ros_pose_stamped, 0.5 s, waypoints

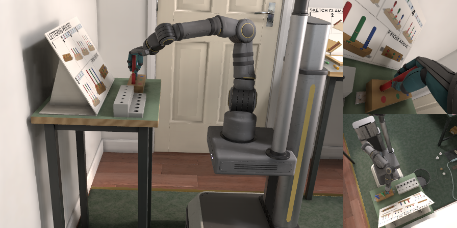R 489 -32 87, 17 -16 -97, 74 -64 23, 7, tips 13 29 104, 17 50 105, 3 47 105. Base. Camera 371 1404 472, -2 -93 -37, -100 1 4
pose: {position: {x: 0.4889, y: -0.0317, z: 0.0871}, orientation: {x: 0.904, y: 0.412, z: 0.043, w: 0.109}}
gripper: {position: 0.0069}
thumb: {thumb_x: 0.0130, thumb_y: 0.0294, thumb_z: 0.1039}
index: {index_x: 0.0175, index_y: 0.0505, index_z: 0.1050}
middle: {middle_x: 0.0035, middle_y: 0.0473, middle_z: 0.1049}
base: {forward: 0.0000, left: 0.0000, turn_left: 0.000}

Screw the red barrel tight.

pose: {position: {x: 0.4894, y: -0.0332, z: 0.0898}, orientation: {x: 0.484, y: 0.867, z: 0.105, w: 0.059}}
gripper: {position: 0.0000}
thumb: {thumb_x: 0.0135, thumb_y: 0.0413, thumb_z: 0.0999}
index: {index_x: 0.0168, index_y: 0.0416, index_z: 0.1019}
middle: {middle_x: 0.0038, middle_y: 0.0432, middle_z: 0.1028}
base: {forward: 0.0000, left: 0.0001, turn_left: 0.000}
